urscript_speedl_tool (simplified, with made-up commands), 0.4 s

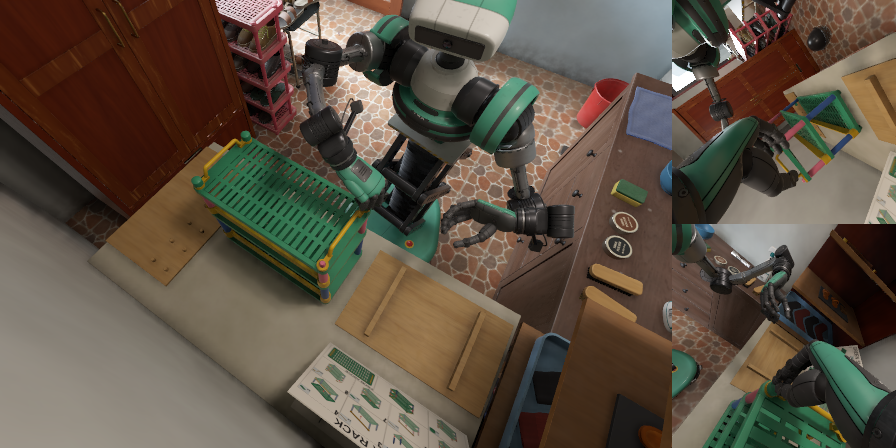R 77 652 403, 3 100 2, 84 -1 -54, 0, tips 14 41 124, 24 48 125, 6 48 123, -10 41 61, -22 41 55. L 282 705 334, -87 22 -43, 37 -27 -89, 34, tips 15 -22 124, 21 -71 125, 4 -71 125, -13 -72 121, -27 -74 109. Base. Camera 1820, 1 89 46, 100 -1 0

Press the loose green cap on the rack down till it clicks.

right: speedl(in_tool([0.002, -0.002, -0.035, 0.00, 0.00, 0.00]), a=5)
right: rq_move(255)
right: set_thumb([0.000, 0.000, 0.000])
right: set_index([0.000, 0.000, 0.000])
right: set_middle([0.000, 0.000, 0.000])
right: set_ring([0.000, 0.001, -0.003])
right: set_little([0.000, 0.000, 0.000])
left: speedl(in_tool([0.000, 0.000, 0.000, 0.00, 0.00, 0.00]), a=5)
left: rq_move(166)
left: set_thumb([0.000, 0.000, 0.000])
left: set_index([0.000, 0.000, 0.000])
left: set_middle([0.000, 0.000, 0.000])
left: set_ring([0.000, 0.000, 0.000])
left: set_little([0.000, 0.000, 0.000])
set_base([0.000, 0.000, 0.000])
